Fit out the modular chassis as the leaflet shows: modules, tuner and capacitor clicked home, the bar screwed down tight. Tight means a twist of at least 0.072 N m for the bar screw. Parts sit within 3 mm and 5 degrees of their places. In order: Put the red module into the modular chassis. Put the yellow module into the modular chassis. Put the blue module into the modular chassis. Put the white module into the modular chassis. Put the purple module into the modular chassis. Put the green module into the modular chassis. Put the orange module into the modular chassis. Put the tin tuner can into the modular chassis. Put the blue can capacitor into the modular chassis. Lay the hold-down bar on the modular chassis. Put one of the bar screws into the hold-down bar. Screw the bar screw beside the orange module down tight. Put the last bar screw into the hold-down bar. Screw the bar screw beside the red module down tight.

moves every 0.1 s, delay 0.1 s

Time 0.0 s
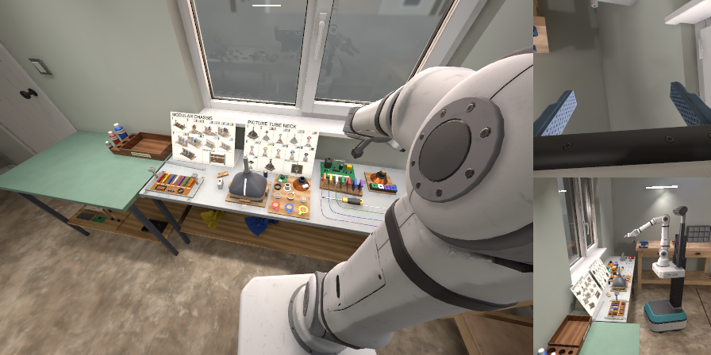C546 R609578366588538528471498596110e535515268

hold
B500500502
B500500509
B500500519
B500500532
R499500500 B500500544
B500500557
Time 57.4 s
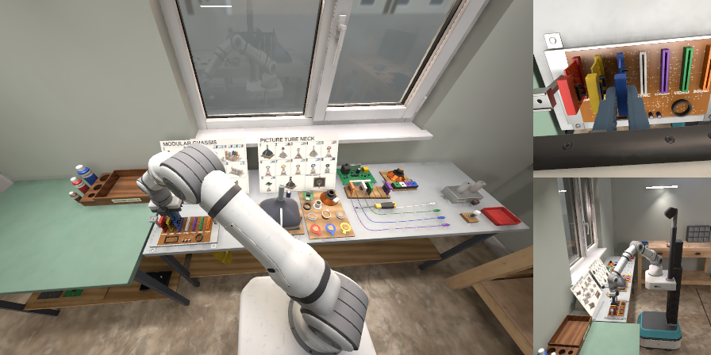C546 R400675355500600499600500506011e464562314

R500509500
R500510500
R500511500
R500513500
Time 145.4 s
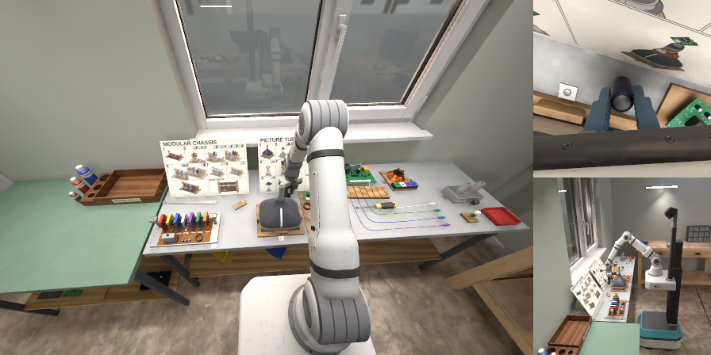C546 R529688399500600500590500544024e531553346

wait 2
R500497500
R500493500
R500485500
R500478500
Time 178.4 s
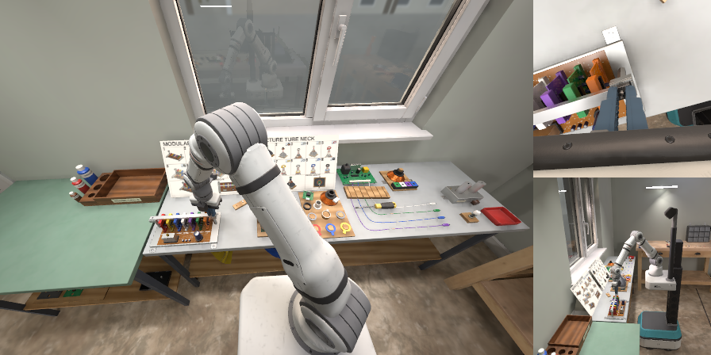C546 R440671358501600499593499464008e485543315

R500500502501557500500
R501500502501557500500
R501500502500557500500
R501500501500557500500
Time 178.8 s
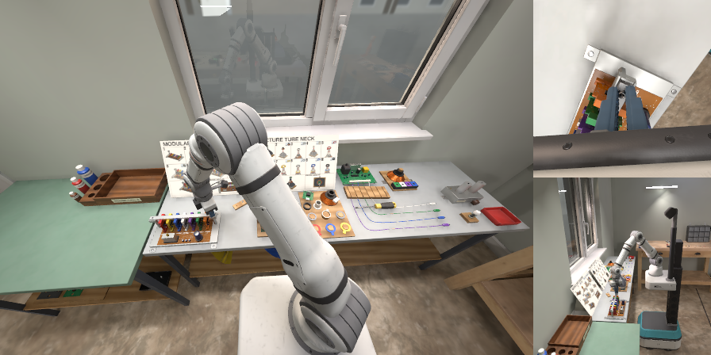C546 R440671358500600499539499408008e485543315

R501500501501556500500
R501500501501556500500
R501500501500553500500
R501500501500535500500
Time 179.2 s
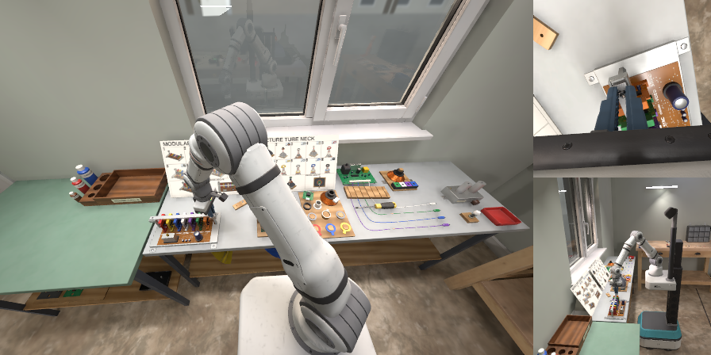C546 R440671358500600500463500407008e485543315

hold
hold
R501500501500500500500
hold
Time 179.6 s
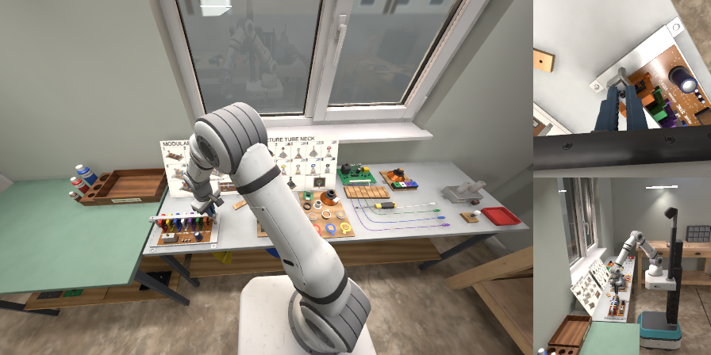C546 R440671358500600499451500413008e485543315

R501500501500496500510
R501500501501476500507
R501500501501455500500
R500500500500443499500
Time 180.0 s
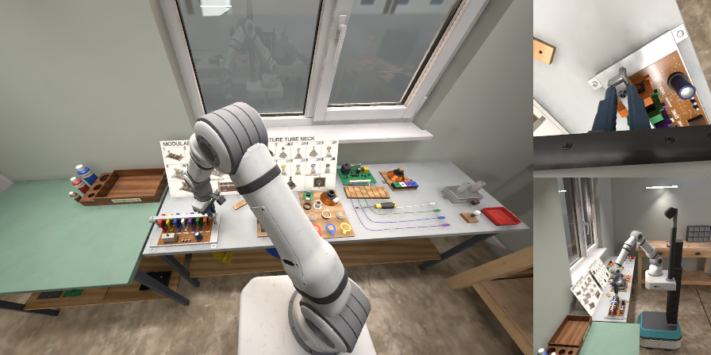C546 R440671358500600500479500402015e485543315

R500500499500441499500
R500500500500441500500
R501500500500442500500
R500500500500442500500
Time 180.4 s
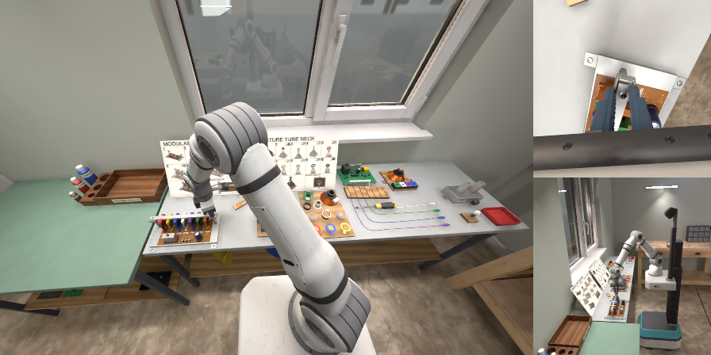C546 R440671358500600500558500419015e485543315

R500500500500441499500
R500500500500441499500
R500500500500441500500
R500500500500442500500
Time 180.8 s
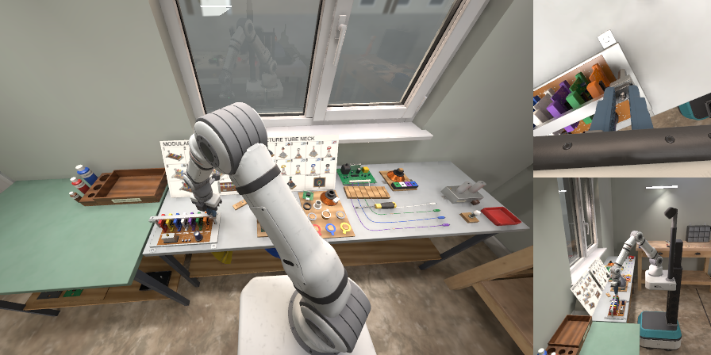C546 R440671358500600500599500488015e485543315

R500500500500442500500
R500500500500441499500
R500500500500441499500
R500500500500441500500
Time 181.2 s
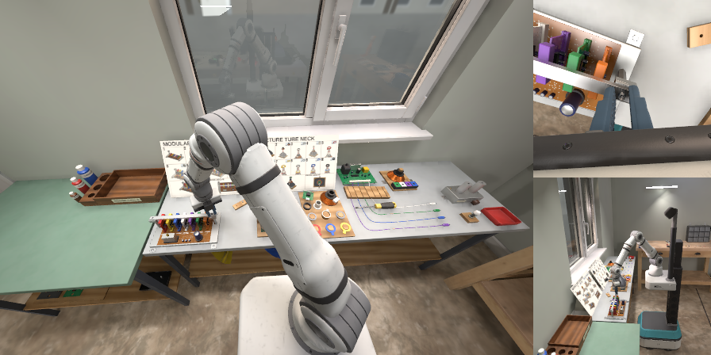C546 R440671358501600500576499565015e485543315

R500500500500442500500
R501500500500442500500
R500500499500441499500
R500500500500441499500
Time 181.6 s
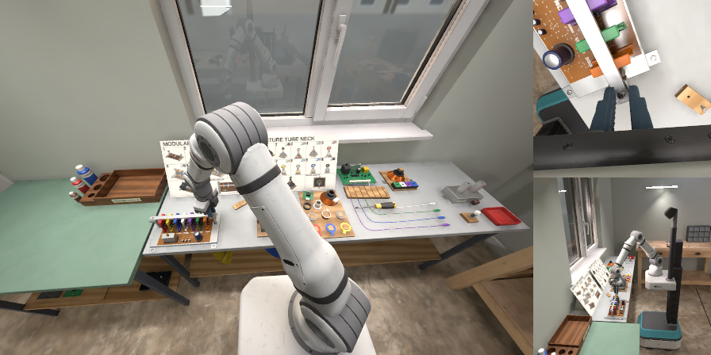C546 R440671358500600500504500600015e485543315

R500500500500441500500
R500500500500442500500
R500500500500442500500
R500500500500441500500
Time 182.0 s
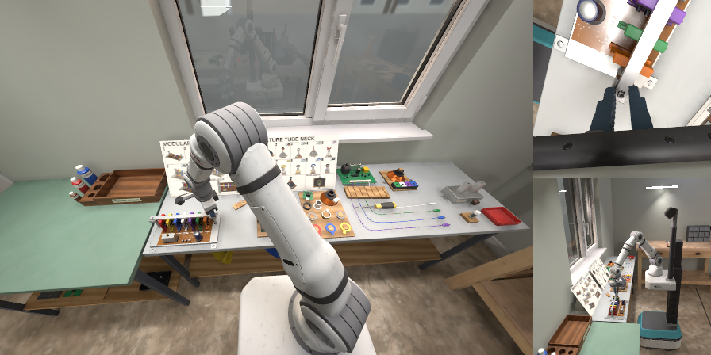C546 R440671358500600500429501571015e485543315

R500500500500441500500
R501500500500441500500
R500500500500442500500
R500500500500442500500
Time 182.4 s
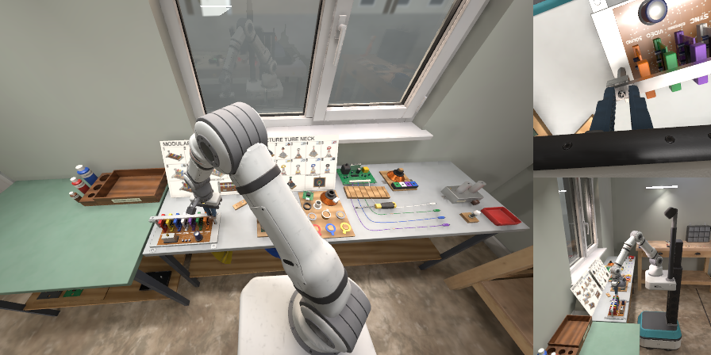C546 R440671358500600499400500495015e485543315

R500500500500445500500
R500500500500464500500
R500500500500485500500
hold
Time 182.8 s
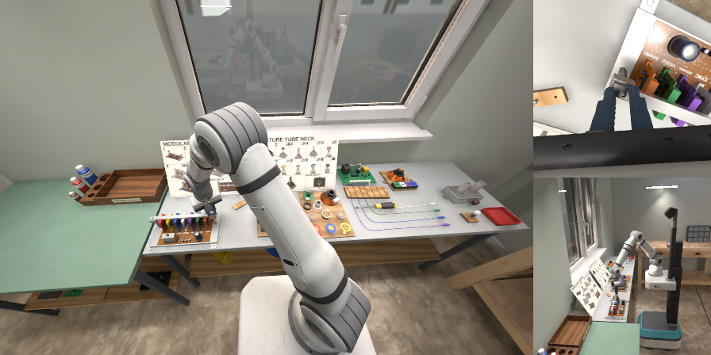C546 R440671358500600499416500446015e485543315

hold
R500500500500524500485
R500500500500547500500
R500500500500558500500
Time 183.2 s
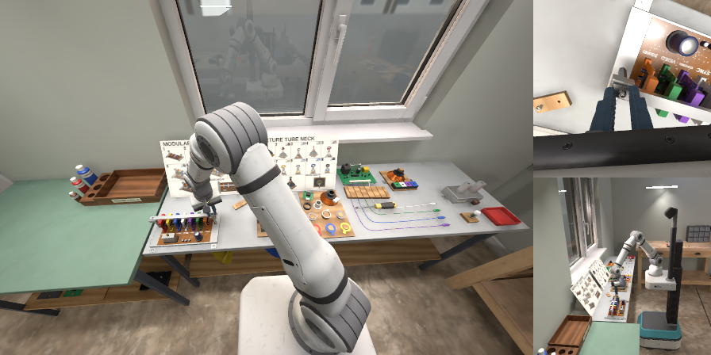C546 R440671358500600499403500474009e485543315

R500500500500558500500
R500500500500559500500
R500500500500559500500
R500500500500559500500
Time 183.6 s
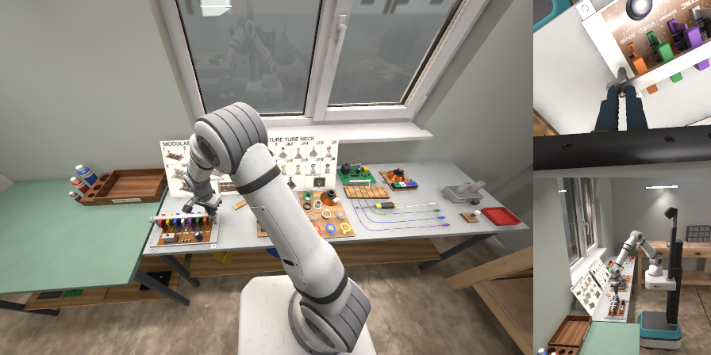C546 R440671358500600499415501553008e485543315

R500500500500559500500
R499500500500559500500
R499500500500559500500
R499500501500559500500
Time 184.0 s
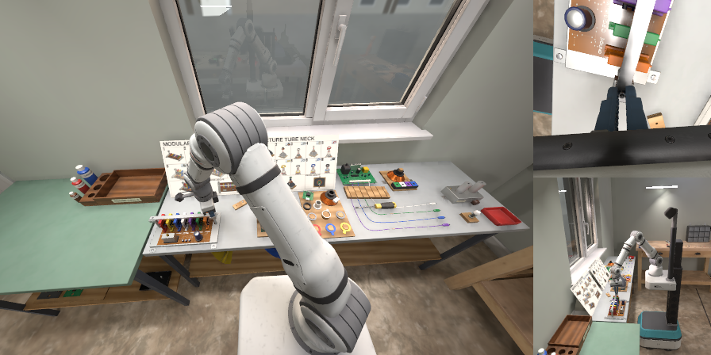C546 R440671358501600499482501598008e485543315

R499500501501559500500
R499500501501559500500
R499500501500558500500
R499500501500558501500
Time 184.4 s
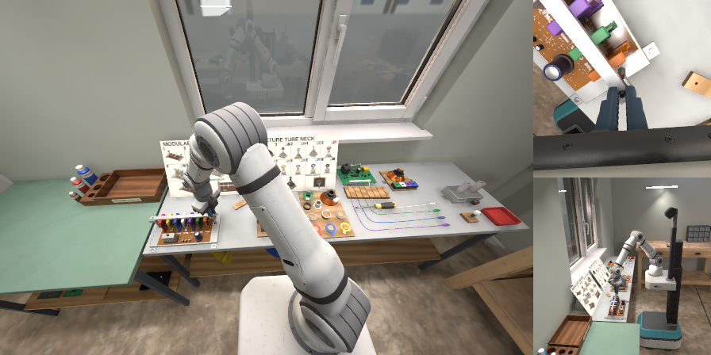C546 R440671358501600499560500580008e485543315

R499500501501559500500
R499500502501559500500
R500500502500559500500
R500500502500559501500
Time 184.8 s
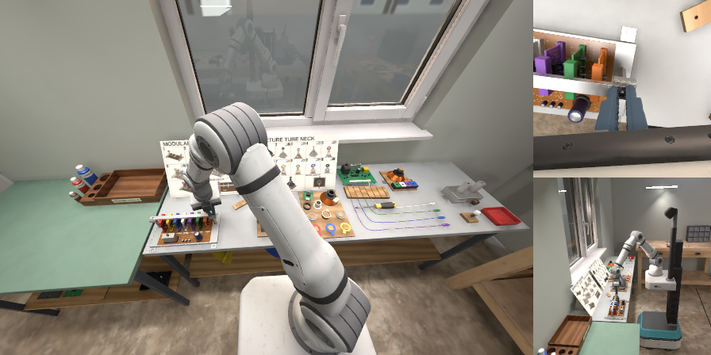C546 R440671358501600499600499510008e485543315

R500500502501559500500
R500500502501559500500
R500500502501559500500
R500500502501559500500
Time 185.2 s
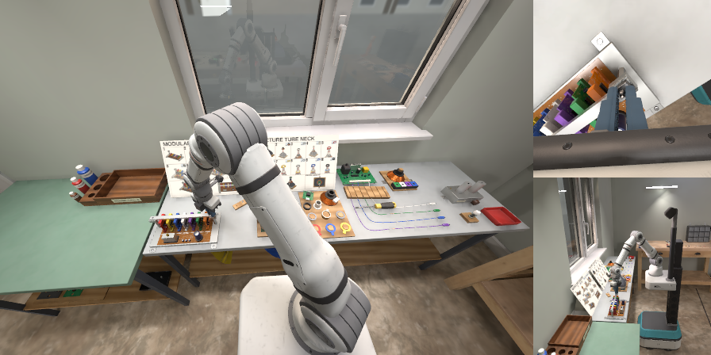C546 R440671358501600499574499433008e485543315

R501500502501559500500
R501500501500559500500
R501500501500559500500
R501500501500559500500
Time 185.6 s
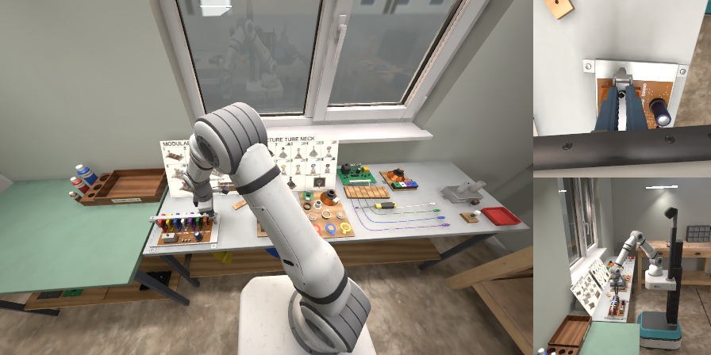C546 R440671358501600499500499400008e485543315

R501500501501555500500
R501500501501536500500
hold
hold
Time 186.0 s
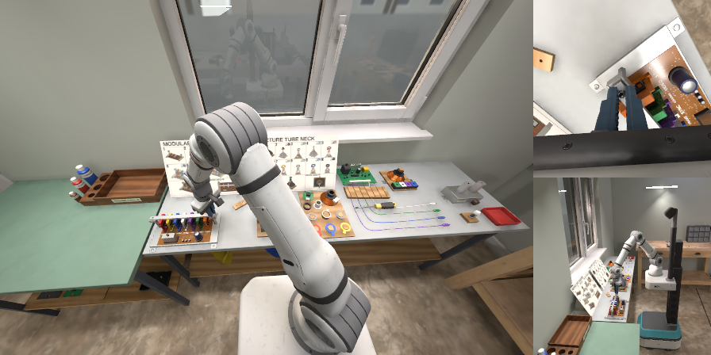C546 R440671358500600500450500413008e485543315

hold
R501500501500477500510
R501500501500454500507
R501500501500441500500
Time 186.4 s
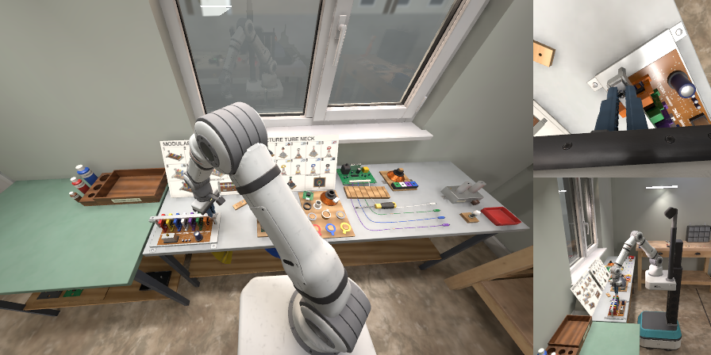C546 R440671358500600500477500403010e485543315

R501500500500440500500
R500500499500440499500
R500500500501441499500
R500500500500441500500
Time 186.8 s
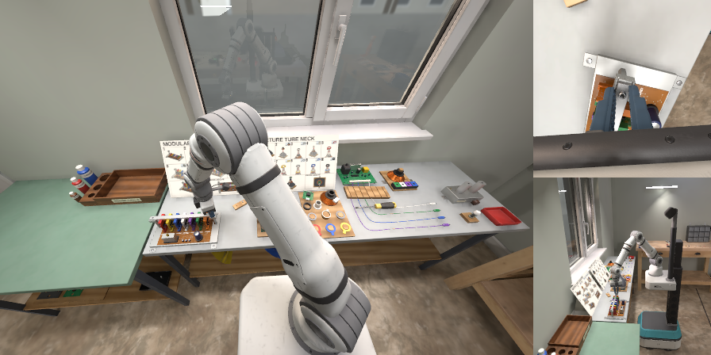C546 R440671358501600500558500418015e485543315

R500500500500441500500
R500500500500441500500
R500500500500442500500
R500500500500442500500
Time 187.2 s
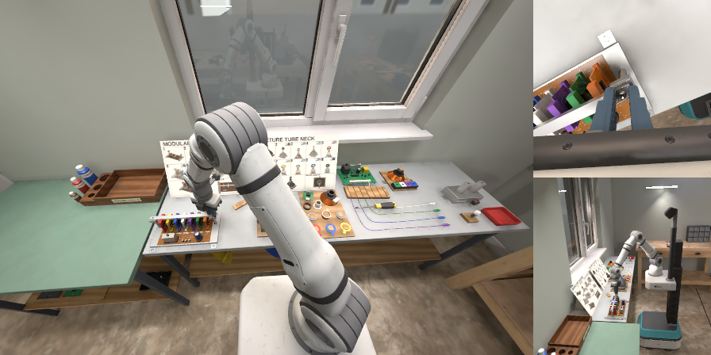C546 R440671358500600500599500487015e485543315

R500500500500441499500
R500500500500441499500
R500500500500441500500
R500500500500441500500
